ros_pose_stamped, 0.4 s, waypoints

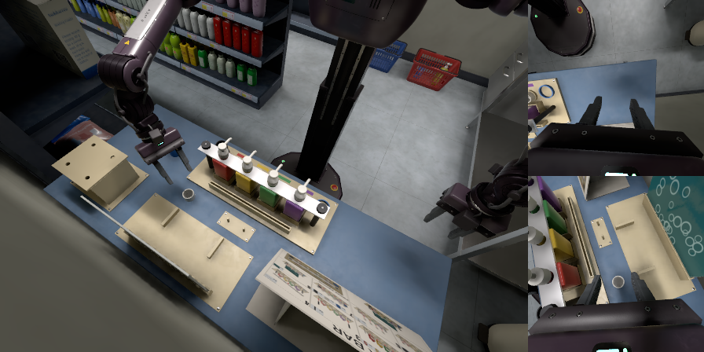R 623 -233 137, 12 49 -87, 97 -26 -1, 54. L 404 431 185, 0 0 -100, 20 98 0, 51. Base. Camera 824 150 719, -48 -25 -84, -53 85 4
right_pose: {position: {x: 0.6228, y: -0.2332, z: 0.1369}, orientation: {x: -0.768, y: -0.586, z: -0.202, w: 0.161}}
right_gripper: {position: 0.0539}
left_pose: {position: {x: 0.4041, y: 0.4310, z: 0.1847}, orientation: {x: -0.099, y: -0.995, z: 0.000, w: 0.002}}
left_gripper: {position: 0.0505}
base: {forward: 0.0000, left: 0.0000, turn_left: 0.000}

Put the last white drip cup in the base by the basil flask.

right_pose: {position: {x: 0.6247, y: -0.2350, z: 0.0420}, orientation: {x: -0.768, y: -0.587, z: -0.203, w: 0.157}}
left_pose: {position: {x: 0.4032, y: 0.4312, z: 0.1850}, orientation: {x: -0.099, y: -0.995, z: 0.000, w: 0.001}}
